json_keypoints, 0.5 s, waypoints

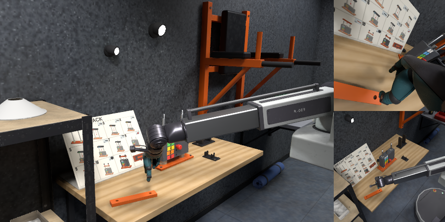R 510 598 82, 2 3 -100, 89 -46 0, 35, tips 15 10 122, 15 85 123, 6 36 87, -8 31 78, -19 32 70. Base. Camera -374 1196 586, 77 -60 -21, -61 -79 2
{"arm": {"points": [508.4, 594.5, 201.9, 485.7, 610.4, 81.9, 534.8, 584.9, 82.0], "thumb": [14.6, 10.3, 122.0], "index": [15.1, 84.7, 122.8], "middle": [6.2, 36.3, 87.0], "ring": [-8.4, 31.2, 77.9], "little": [-18.5, 32.0, 70.1]}, "base": [0.0, 0.0, 0.000]}

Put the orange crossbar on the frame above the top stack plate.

{"arm": {"points": [486.9, 671.7, 167.0, 460.0, 677.1, 47.0, 513.5, 666.0, 47.0], "thumb": [14.3, 10.2, 122.0], "index": [15.0, 84.5, 123.0], "middle": [6.2, 36.4, 87.2], "ring": [-8.4, 31.2, 77.7], "little": [-18.3, 32.1, 70.3]}, "base": [0.0, -0.2, 0.000]}
